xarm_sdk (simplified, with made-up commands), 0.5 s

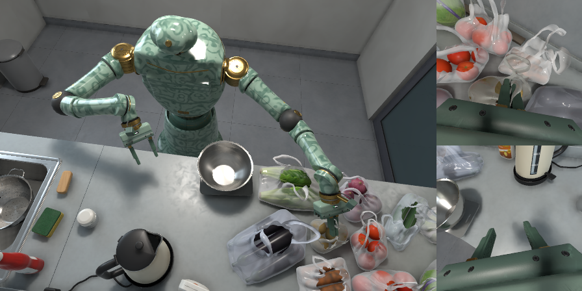R 555 -53 950, 53 40 -75, 60 -80 -1, 59. L 731 653 908, 70 29 -65, 40 -92 2, 2. Camera 1014 230 1872, -51 -2 -86, -12 99 5
right.set_servo_cartesian([554.7, -52.7, 949.9, -179.6, -41.4, 36.5])
right.set_gripper_position(460)
left.set_servo_cartesian([730.7, 653.2, 908.0, 178.5, -49.6, 24.5])
left.set_gripper_position(13)

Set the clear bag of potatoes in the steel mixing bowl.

right.set_servo_cartesian([554.6, -52.9, 950.0, -179.6, -41.4, 36.5])
left.set_servo_cartesian([725.1, 646.2, 991.3, 178.4, -49.5, 24.0])
left.set_gripper_position(33)
